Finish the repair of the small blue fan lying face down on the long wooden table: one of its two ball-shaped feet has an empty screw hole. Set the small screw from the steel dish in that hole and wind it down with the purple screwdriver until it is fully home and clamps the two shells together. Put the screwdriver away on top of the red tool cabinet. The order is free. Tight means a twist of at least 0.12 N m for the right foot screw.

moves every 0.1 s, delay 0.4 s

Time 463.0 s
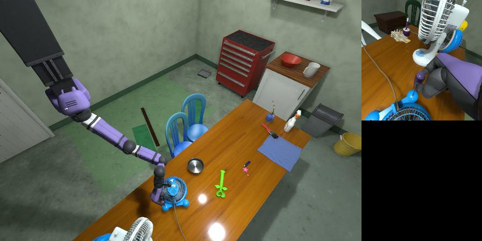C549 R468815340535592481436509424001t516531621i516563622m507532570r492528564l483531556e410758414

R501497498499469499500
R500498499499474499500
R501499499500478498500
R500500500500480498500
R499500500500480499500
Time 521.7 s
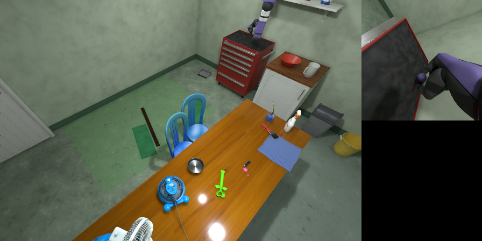C549 R766775924542587527446500584002t510529621i517560622m507533570r492529564l483531557e748748810

B515492510
B511494508
B508495505
B505497503
hold
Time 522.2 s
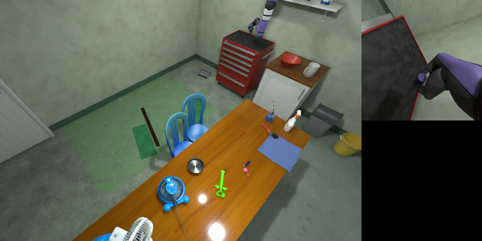C549 R770774935540587530441500581002t510529621i517560622m507533570r492529564l483531557e758748820

hold
R500505500
R500511500t506528488i503475491
R500518499t506526489i503477492
R500522500t505524490i502478492
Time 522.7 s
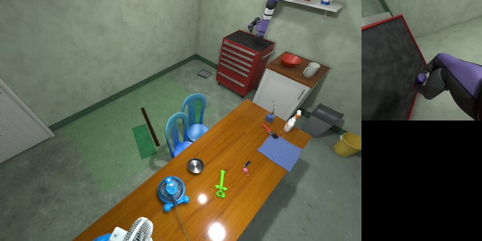C549 R771774938540587530439500579002t510529621i517560622m507533570r492529564l483531557e762748823

R500525500t506524491i501481493
R500526500t507523492i503481494
R499527499t506522492i503481494
R498527499t505521492
R495525495i503482494
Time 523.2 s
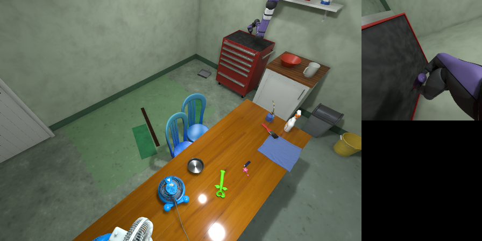C549 R771781938540587530439500580003t509528621i516560622m507533570r492529564l483531557e761748822

R492524492
R490524490t504520493
R491524491
R492524492
R493522494
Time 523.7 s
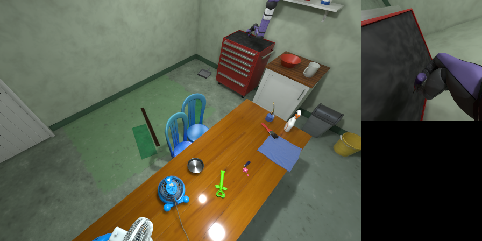C549 R770795937540587530439500580003t511529621i516561622m507533570r492529564l483531557e760748819

R495518496
R497514496
R498510498
R499507499
R499504500500500501500
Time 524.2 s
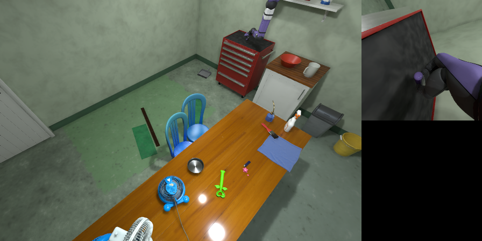C549 R765808933540586530439500580002t510530621i517561622m507533570r492529564l483531557e759749815

hold
hold
hold
R500501500
R500503500
